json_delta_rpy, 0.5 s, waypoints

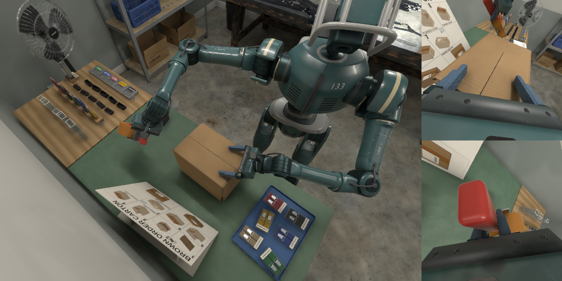R 535 -560 1098, 37 -45 -81, 44 -69 58, 22. L 451 -191 1088, 12 -90 -42, -99 -13 0, 105. Base. Camera 791 -52 1830, -45 -27 -85, -48 88 -3

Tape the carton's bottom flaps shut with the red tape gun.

{"right": {"position": {"x": -35.2, "y": 34.4, "z": 50.4}, "rotation": {"roll": 14.3, "pitch": -12.6, "yaw": -11.5}, "grip": 0.02}, "left": {"position": {"x": 0.2, "y": 0.6, "z": -8.4}, "rotation": {"roll": 1.3, "pitch": 0.3, "yaw": 0.0}}, "base": {"forward": 0.0, "left": -0.1, "turn_left": 0.0}}
